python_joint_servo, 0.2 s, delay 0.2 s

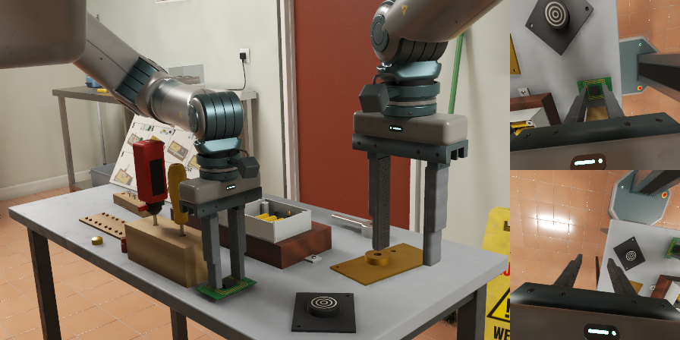R joints 87 74 -123 132 -117 64 -116, 376 -387 142, 0 1 -100, -1 100 1, 62. L joints 51 5 -101 108 -132 90 17, 330 -82 28, 0 1 -100, -100 0 0, 36. Torso joints 930. Base. Camera -209 -780 417, 64 73 -24, 74 -67 -5
right.servo_j([1.517, 1.284, -2.145, 2.299, -2.034, 1.122, -2.024])
right.gripper.move(0.062)
left.servo_j([0.888, 0.095, -1.763, 1.888, -2.299, 1.576, 0.289])
left.gripper.move(0.036)
torso.move(0.930)
base.move(0.000, 0.000, 0.000)

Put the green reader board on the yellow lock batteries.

left.servo_j([0.880, 0.098, -1.770, 1.878, -2.310, 1.560, 0.283])
